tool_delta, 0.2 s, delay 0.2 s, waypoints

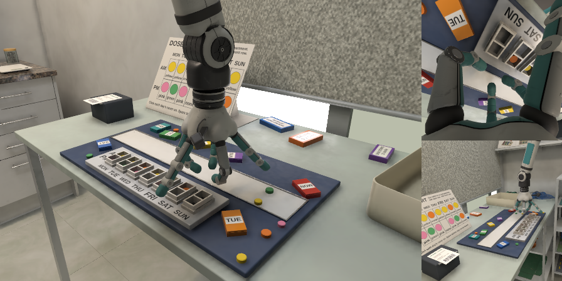R -5 317 556, 0 100 0, -43 0 90, 40, tips 0 -28 132, 112 -36 130, 17 22 133, -17 23 133, -110 -36 132. Base. Camera 383, 0 40 92, 100 1 0

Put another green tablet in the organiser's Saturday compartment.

R404467503500501453499t500500500i500500500m500501500r501500499l497499497 B500500500
